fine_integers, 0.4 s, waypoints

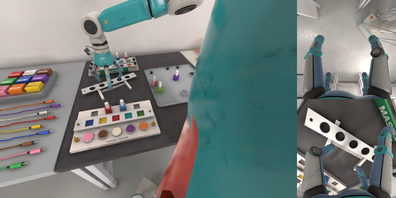R 503 -371 64, 0 1 -100, -67 -74 -1, 75, tips 0 -44 123, 94 0 111, 0 44 123, -96 0 109. L 349 442 527, 0 0 -100, 0 -100 0, 126, tips 0 73 123, 73 0 123, 0 -73 123, -73 0 123. Base. Head -60 45. Camera 117 -70 376, 35 -61 -71, -87 -50 0
50272,-37125,6389,-29203,11215,37,7512,0,-4423,12299,9398,0,11056,0,4429,12337,-9620,0,10862,34945,44195,52655,31413,4,-13,12610,0,7272,12312,7279,0,12309,0,-7280,12308,-7279,0,12309,0,0,0,-10469,7839

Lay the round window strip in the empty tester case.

52512,-39068,5159,-30288,7859,-61,7534,0,-4446,12301,9668,0,10798,0,4442,12255,-9613,0,10872,34937,44197,52656,31413,3,-19,12610,0,7273,12311,7281,0,12308,0,-7280,12308,-7279,0,12308,2,-8,2,-10466,7839
